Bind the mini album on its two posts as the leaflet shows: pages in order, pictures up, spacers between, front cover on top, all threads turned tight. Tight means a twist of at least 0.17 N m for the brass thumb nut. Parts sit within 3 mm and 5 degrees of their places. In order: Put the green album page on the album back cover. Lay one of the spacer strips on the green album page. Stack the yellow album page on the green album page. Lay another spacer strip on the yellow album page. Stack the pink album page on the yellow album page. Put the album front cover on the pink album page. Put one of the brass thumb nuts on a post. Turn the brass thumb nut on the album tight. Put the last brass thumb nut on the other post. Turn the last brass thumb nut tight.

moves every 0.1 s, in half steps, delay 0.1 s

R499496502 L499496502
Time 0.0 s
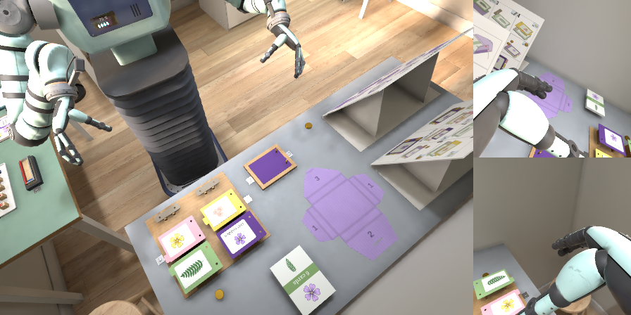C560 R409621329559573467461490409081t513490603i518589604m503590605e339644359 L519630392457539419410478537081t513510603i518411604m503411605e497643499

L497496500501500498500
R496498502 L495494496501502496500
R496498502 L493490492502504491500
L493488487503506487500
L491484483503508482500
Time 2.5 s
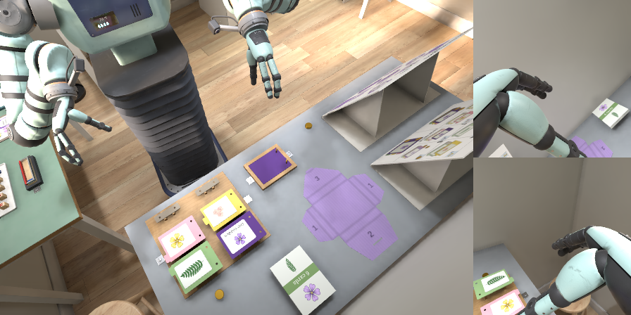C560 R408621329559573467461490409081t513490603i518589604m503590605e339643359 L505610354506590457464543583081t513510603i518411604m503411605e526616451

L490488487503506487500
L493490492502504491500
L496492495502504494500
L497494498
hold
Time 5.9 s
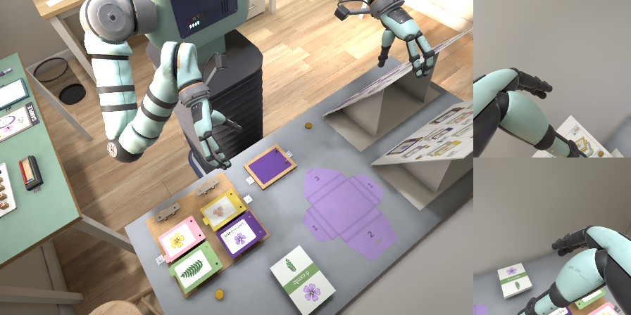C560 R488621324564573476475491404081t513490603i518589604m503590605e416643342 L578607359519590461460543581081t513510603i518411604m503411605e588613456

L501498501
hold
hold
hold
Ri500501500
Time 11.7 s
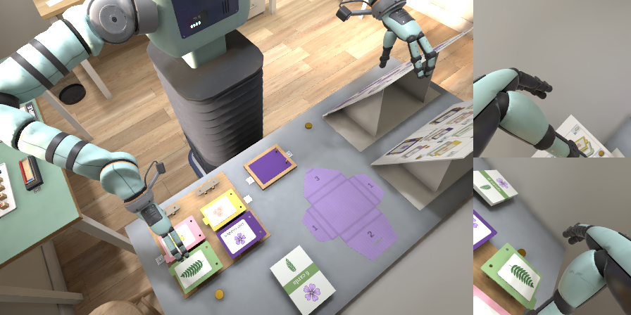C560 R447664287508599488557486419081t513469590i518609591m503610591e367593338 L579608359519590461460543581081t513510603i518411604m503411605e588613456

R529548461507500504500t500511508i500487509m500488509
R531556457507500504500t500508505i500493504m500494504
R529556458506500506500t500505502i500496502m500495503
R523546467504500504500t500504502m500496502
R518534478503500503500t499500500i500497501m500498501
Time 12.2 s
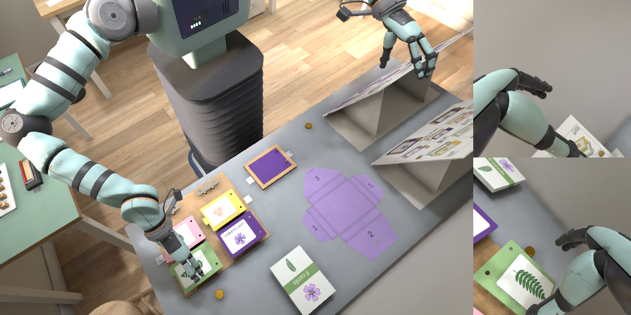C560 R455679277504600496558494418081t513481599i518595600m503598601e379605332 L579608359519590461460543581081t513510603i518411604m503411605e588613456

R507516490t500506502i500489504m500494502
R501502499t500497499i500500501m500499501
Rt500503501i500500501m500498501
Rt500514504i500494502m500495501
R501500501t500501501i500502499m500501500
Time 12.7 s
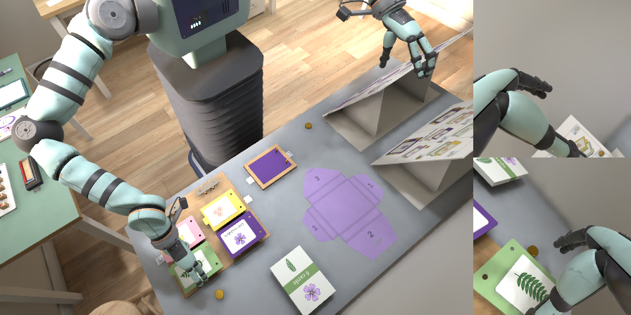C560 R456683274503600496558496418081t513484600i518592603m503594603e384609330 L579608359519590461460543581081t513510603i518411604m503411605e588613456

R503516503t500497499
R501532504
R500536503500502500500
R501536504t500499499
R501530504
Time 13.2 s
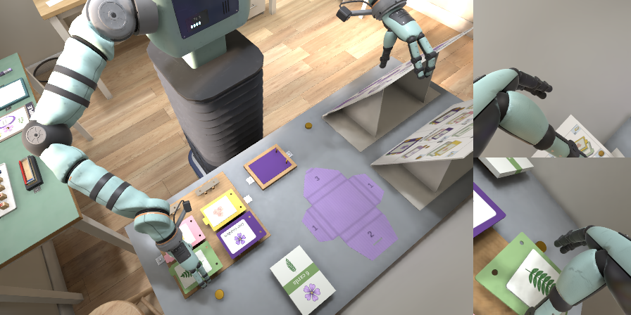C560 R457690275503600497557496418081t513484600i518594602m503595603e386614331 L579608359519590461460543581081t513510603i518411604m503411605e588613456

R499524501
R499512501
R500502503
hold
Rt500501501i500496502m500497501
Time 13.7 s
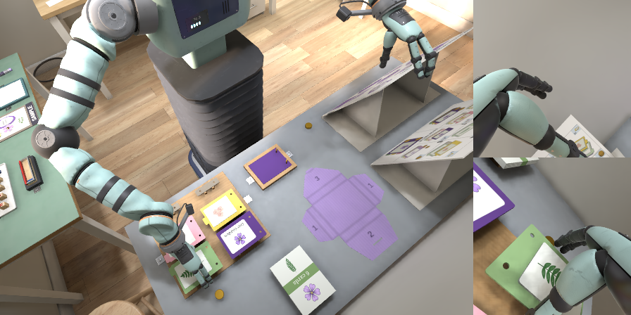C560 R457695275503600497557496418081t513484600i518594602m503595603e388617331 L579608359519590461460543581081t513510603i518411604m503411605e588613456

Rt500504503i500494503m500495503
Ri500494503
Rt500505502i500495502m500495501
Rt500506502i500496501m500494500
Rt500505502i500496501
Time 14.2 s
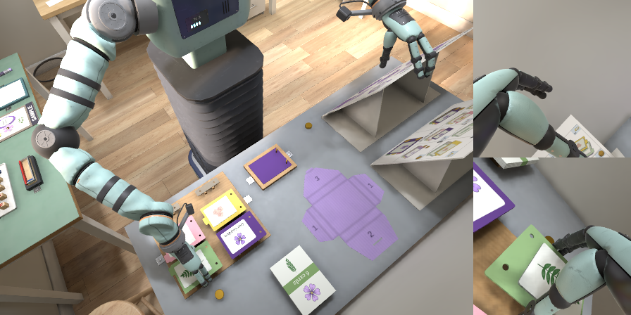C560 R457695275503600497557496418081t513488603i518588605m503589605e388618331 L579608359519590461460543581081t513510603i518411604m503411605e588613456

Rt500499500i500502500m500494501
Rt500501500i500497501m500499500
Ri500496501
Rt500503501
R499498501
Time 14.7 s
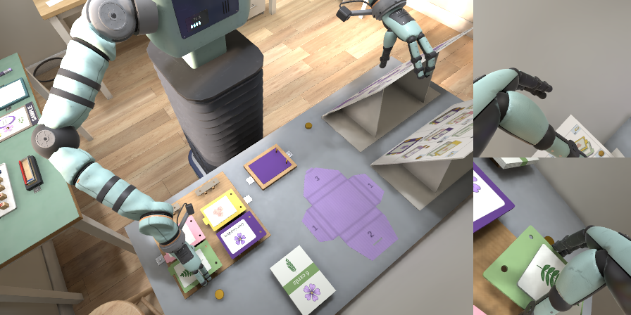C560 R457695275503600497557496418081t513487602i518585605m503585605e388618331 L579608359519590461460543581081t513510603i518411604m503411605e588613456

hold
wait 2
R500492503
R500484503
R503474506
R507470513
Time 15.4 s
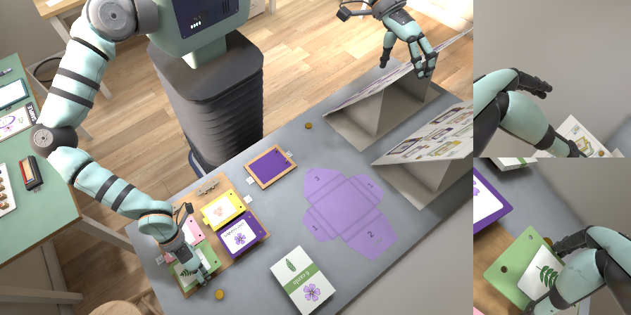C560 R457693275503600497557496418081t513486602i518584606m503585605e387617331 L579608359519590461460543581081t513510603i518411604m503411605e588613456

R516472529
R524476543m500499500e497494500
R534484556
R544492569t500503501i500502498m500494500
R550498579i500502499
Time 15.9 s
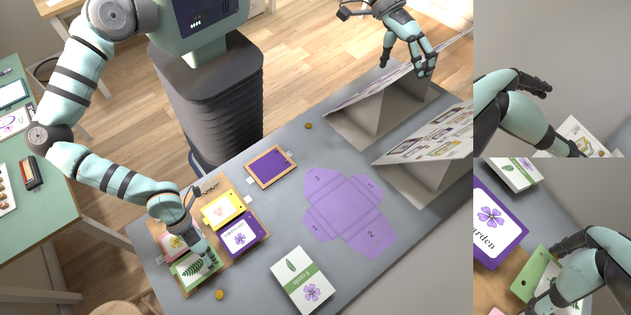C560 R464688285503600496557496418080t513490604i518580607m503585605e385615332 L579608359519590461460543581081t513510603i518411604m503411605e587613456

R553500585t500503501i500502499m500494501
R554498586t500506500i500503498m500494500
R553498585i500503498m500495500
R534498556i500503498m500495500e524522502
Rt499504500i500508498m500495500e513504496
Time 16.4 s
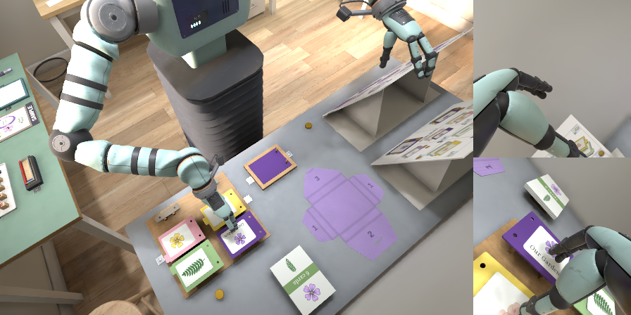C560 R478688308503600497557496418067t513498605i517579607m504575605e390626335 L579608359519590461460543581081t513510603i518411604m503411605e587613456

Rt499506500m500495500
R499498501m500495500
Rt500505500m500495500
Rt500505500m500495500
Rt500505500m500495500
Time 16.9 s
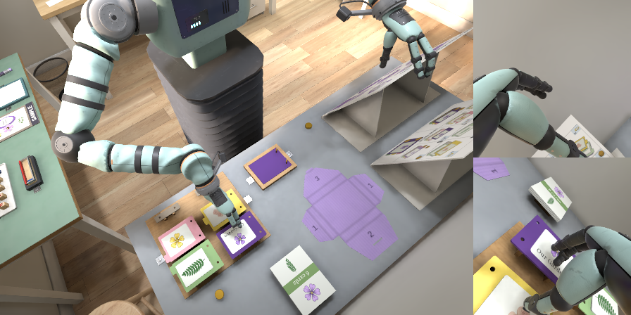C560 R478688308503600497557496418061t513504604i517587605m504568605e391626335 L579608359519590461460543581081t513510603i518411604m503411605e588613456

Rt500505500m500495500
Rt500504500m500495500
Rt500504500m500495500
Rt500504500m500495500
Rt500504500m500495500
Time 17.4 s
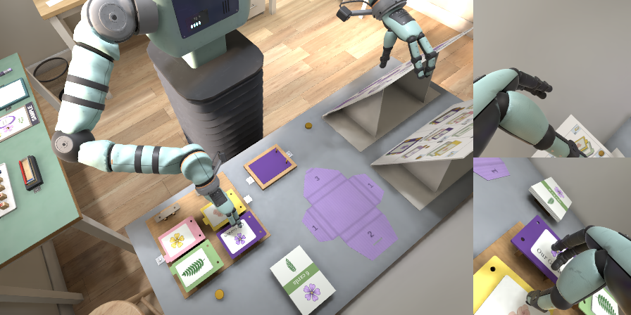C560 R478688308503600497557496418051t513510604i517587605m504561605e391626335 L579608359519590461460543581081t513510603i518411604m503411605e587613456

Rt500504500m500495500
Rm500495500
Rt500503500m500495500
Rt500503500m500495500
Rt500503500m500495500
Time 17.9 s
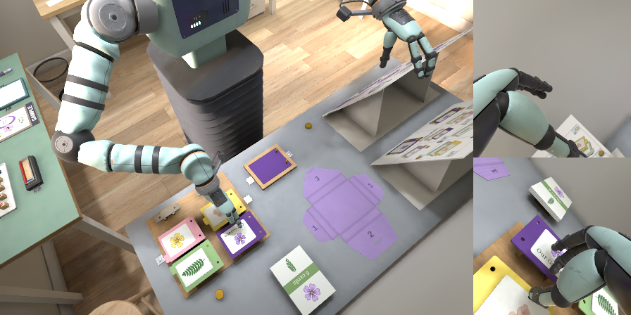C560 R478688309503600497557496418043t513515604i517587605m504553605e391626335 L579608359519590461460543581081t513510603i518411604m503411605e587613456

Rt500503500m500495500
Rt500503500m500495500
Rt500503500m500495500
Rt500503500m500495500
Rt500503500m500495500
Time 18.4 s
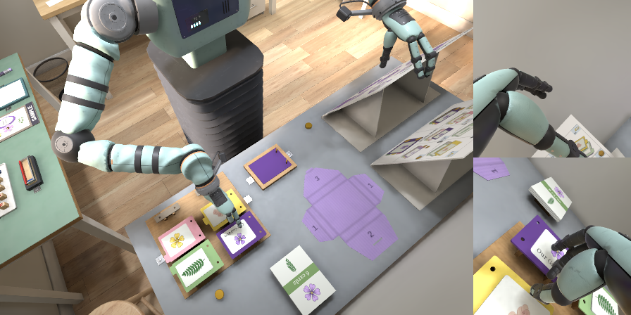C560 R478688309503600497557496418035t513519605i517587605m504546605e391626335 L579608359519590461460543581081t513510603i518411604m503411605e587613456

Rt500503500
Rt500504500
Rt500504500
Rt500504500
Rt500503500
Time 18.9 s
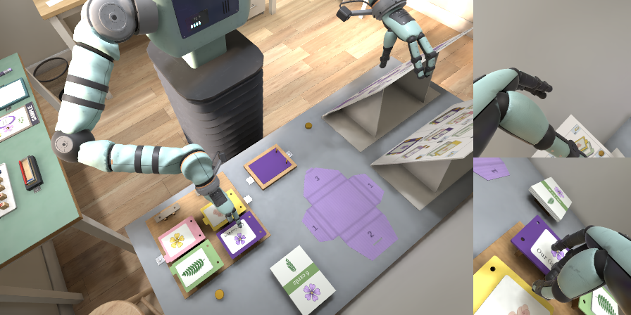C560 R478688308503600497557496418028t513524605i517587605m504542605e391626335 L579608359519590461460543581081t513510603i518411604m503411605e587613456

Rt500503500
Rt499504500
hold
Rt500504500
Rt500504500
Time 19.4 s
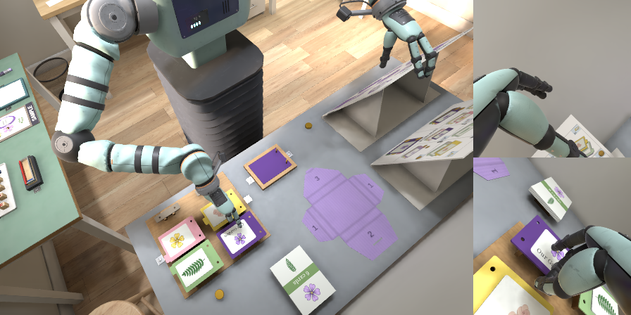C560 R478688309503600497557496418023t512529605i517587605m504542605e391626335 L579608359519590461460543581081t513510603i518411604m503411605e587613456

Rt500504500
R499496501t500497500i500490502m500506500
R494486494t500483500i500478501m500520501
R488474484t500477500i500485500m500525501
R474476464t500475500i500498499m500524500
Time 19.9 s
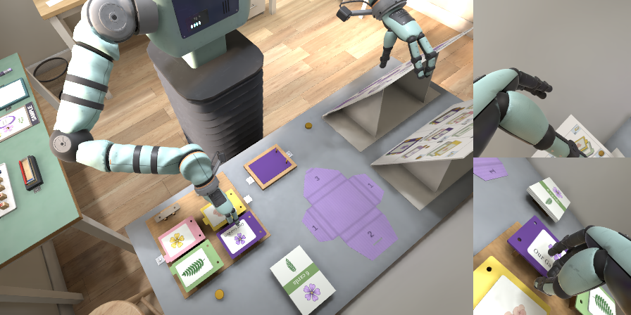C560 R478686307503600496557496418026t513524605i517572607m504553606e391626334 L579608359519590461460543581081t513510603i518411604m503411605e588613456

R458486441t500478499i500512499m500521499
R447494424500498500500t500480499i500517499m500521499
R443496416t500481497i500517497m500522498
R443496416t500484495i500514495m500518496
R445496422t500490496
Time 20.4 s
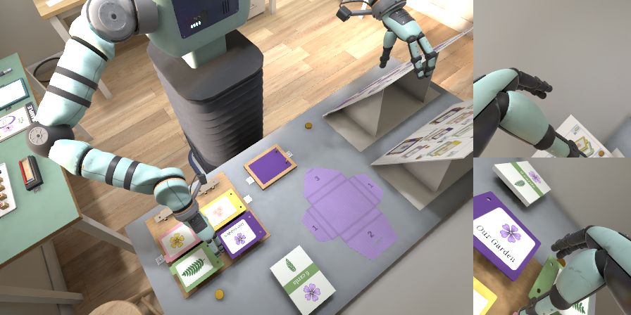C560 R465684288502600497558496419081t513491604i517588604m504587605e385616332 L579608359519590461460543581081t513510603i518411604m503411605e588613456

R456496437m500505498
R467496454t500498499e504478490
R481496474500498500500e504484493
R492494491
hold
